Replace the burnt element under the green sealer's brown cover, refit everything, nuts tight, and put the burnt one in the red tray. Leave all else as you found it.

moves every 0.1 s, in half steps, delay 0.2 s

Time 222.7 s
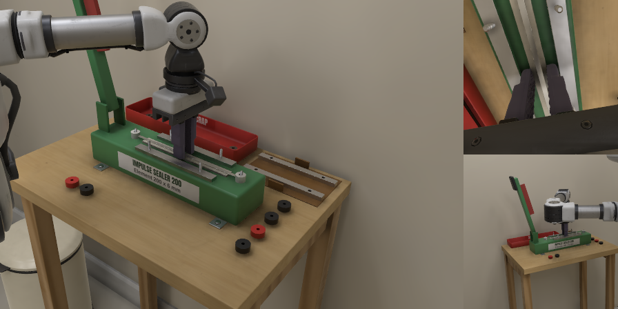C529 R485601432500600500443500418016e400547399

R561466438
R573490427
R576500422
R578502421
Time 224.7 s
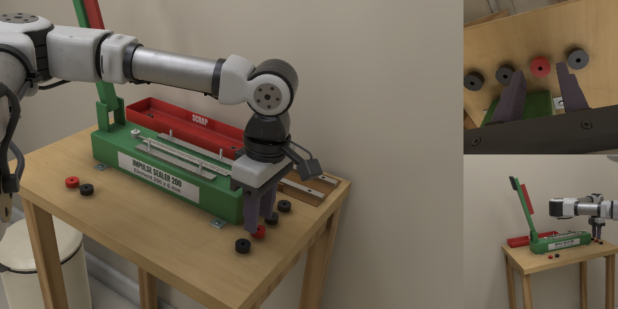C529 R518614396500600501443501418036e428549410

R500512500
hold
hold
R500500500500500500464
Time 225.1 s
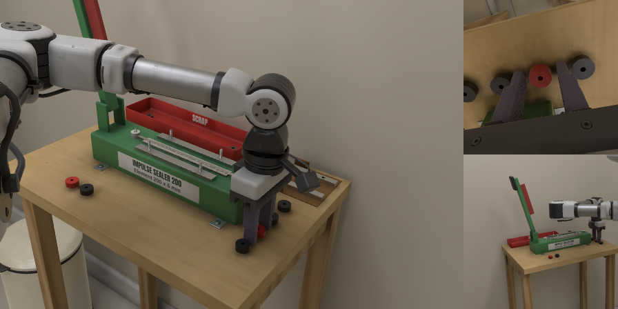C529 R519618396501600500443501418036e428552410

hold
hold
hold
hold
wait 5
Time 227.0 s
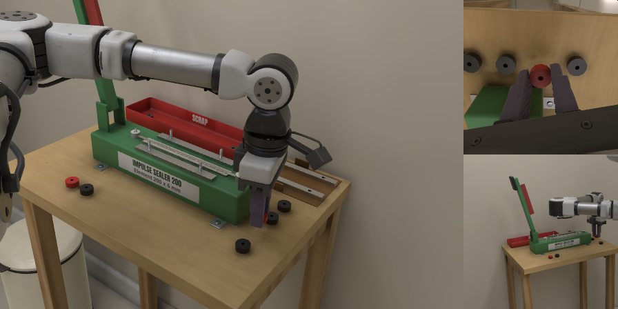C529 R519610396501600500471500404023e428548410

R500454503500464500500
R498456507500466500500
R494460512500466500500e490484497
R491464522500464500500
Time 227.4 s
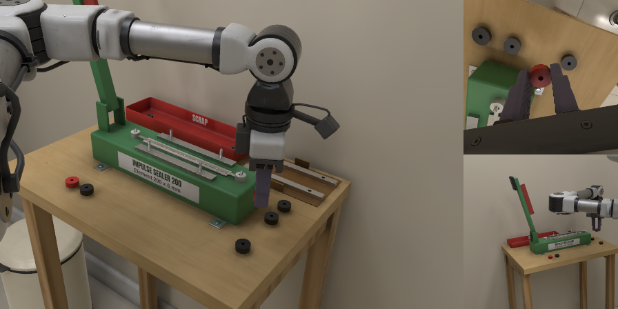C529 R519600396501600500498500400023e428543409

R487474530498464501500
R484482535500464500500
R484492535500464500500
R485498534500464500500
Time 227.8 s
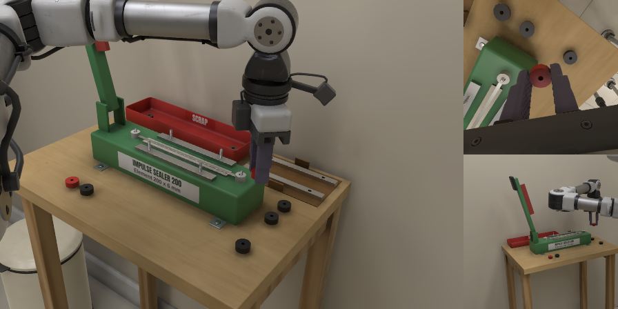C529 R517592401501600500525500403023e426539409

R487502532500464500500
R489504528500466500500
R489508526500466500500
R490510520502464499500
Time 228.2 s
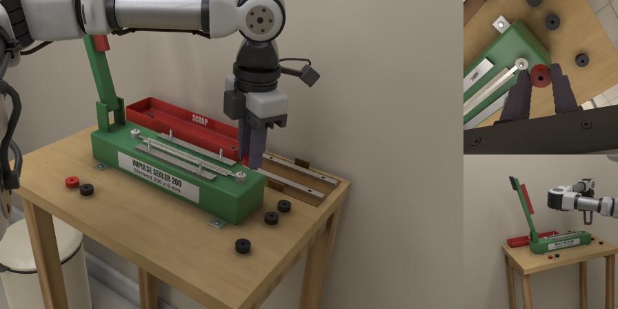C529 R514591408501600500550499414023e422537408

R492512516502464499500
R496512511500464500500
R498512504500466500500
R500512500500470500500
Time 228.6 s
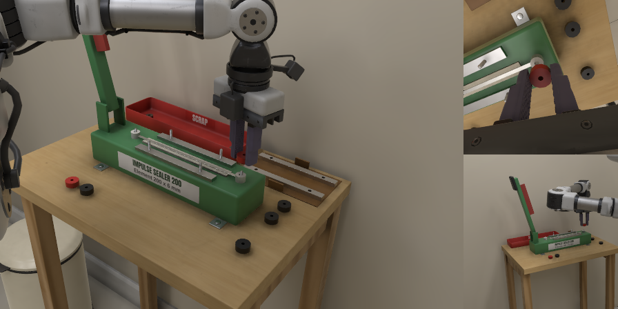C529 R512593413502600501572499430023e420537407

R500510500500482500500
R500506500
hold
hold
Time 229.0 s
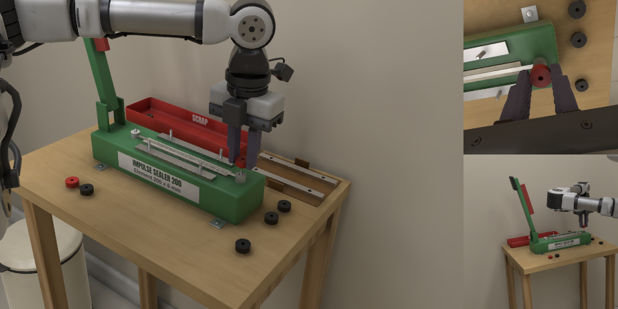C529 R511595414501600501585499447023e420538407

R500506500
R500512500500500503500
R500512500
R500510500
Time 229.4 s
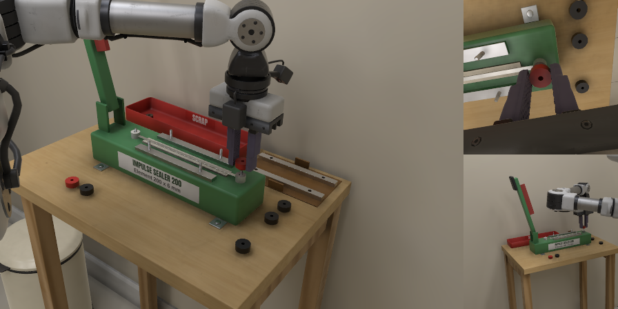C529 R511597414501600500585499447023e420538407

R500510500
R500508500500508500500
R500506500500546500500e498516501
R500506500500578500500
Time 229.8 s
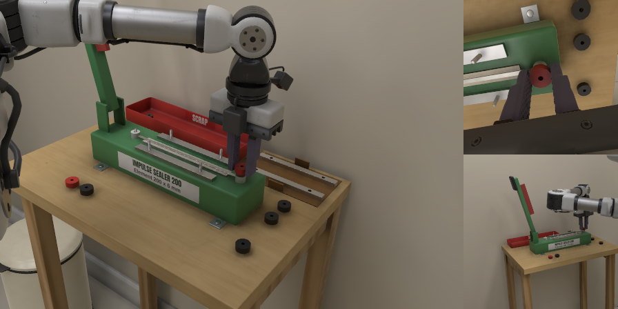C529 R511599414500600500584500446023e420539407

R500506500500558500500
R500506500500522500500
hold
hold
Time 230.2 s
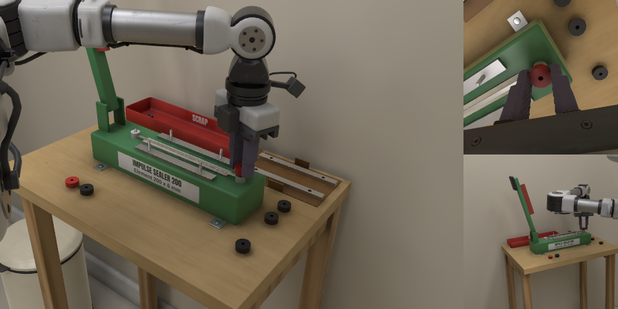C529 R511599414501600501558500418023e420541407

R500504500500542500500
R500502500500584500500
R500502500500598500500
R500502500500600500500
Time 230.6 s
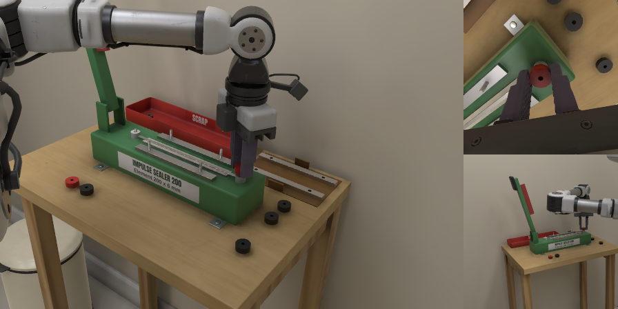C529 R511599414501600501539501408023e420541407

R500502500500600500500
R500502500498600501500
R500502500498600501500
R500502500500600500500e501516502
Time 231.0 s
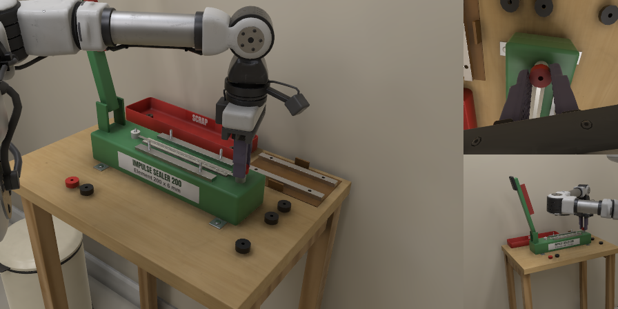C529 R511599414501600501467501406023e420543407

R500502500500600500500
R500502500500600500500
R500502500500598500500
R500502500500598500500
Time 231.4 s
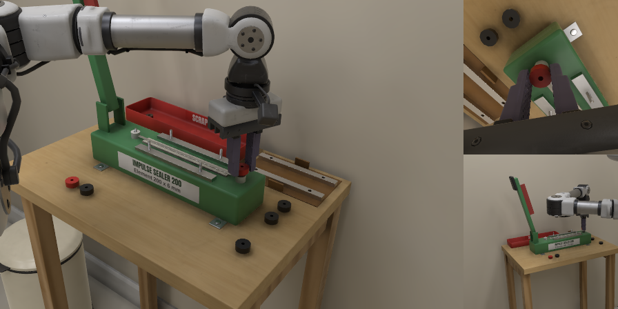C529 R511599414501600501411501454023e420545408

R500502500500598500500
R500502500500598500500e503508500
R500502500500600500500
R500502500500600500500
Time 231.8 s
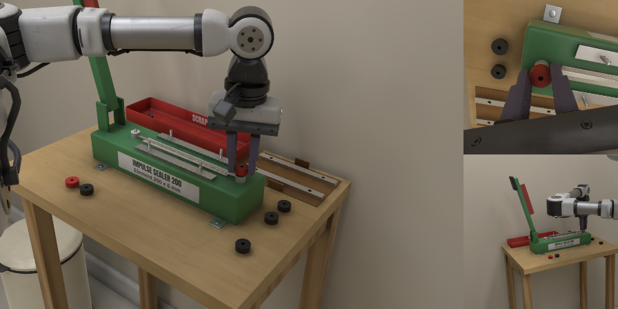C529 R511599414501600500403501526023e420546408

R500502500500598500500
R500502500500592500500
R500502500500558500500
hold
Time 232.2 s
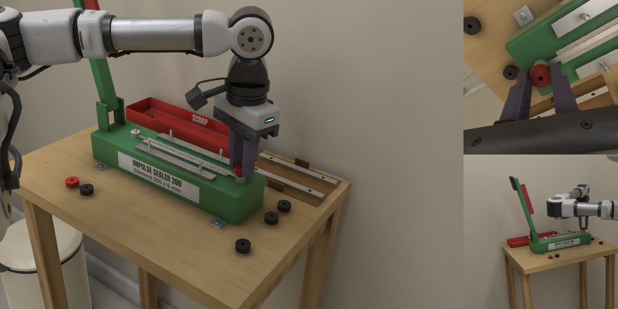C529 R511599414501600500446501584023e420547408

hold
hold
R500502500500500500510
R500502500500500500508
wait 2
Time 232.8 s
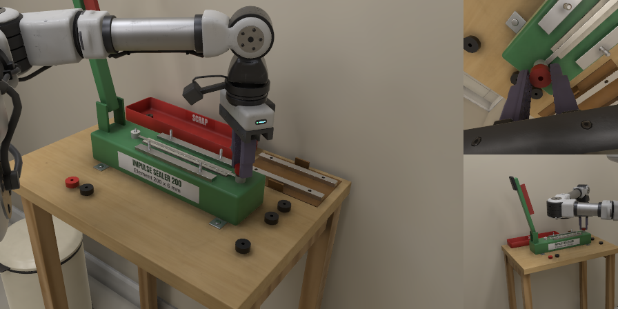C529 R511599414501600500462501593023e420547408

hold
hold
R500500500500474500500
R500500500500430500500e500500500
R500500500500400500500
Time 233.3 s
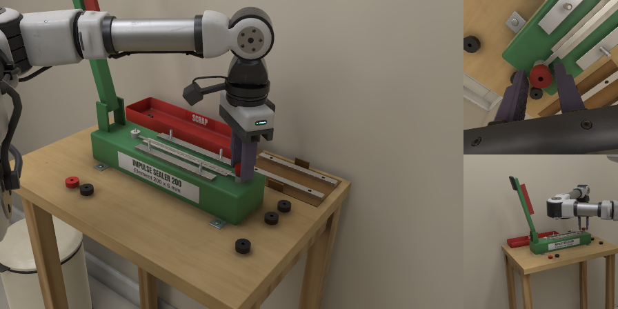C529 R511599414501600500462501592031e420547408

R500500500500390500500
R500500500500390500500
R500500500500390500500e500498500
R500500500500390500500
